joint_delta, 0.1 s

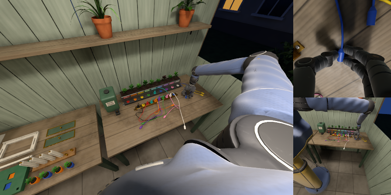R joints 83 67 -123 71 -52 8 -131, 661 -790 862, -1 -1 -100, -66 -76 1, 10, tips 0 -20 176, 15 12 178, -15 13 178. Torso joints 923. Base. Camera 128 -42 1736, 61 -26 -75, -40 -92 0

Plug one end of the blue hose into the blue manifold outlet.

R499499500499500501500505t500497500i500503500m500503500 B500500500
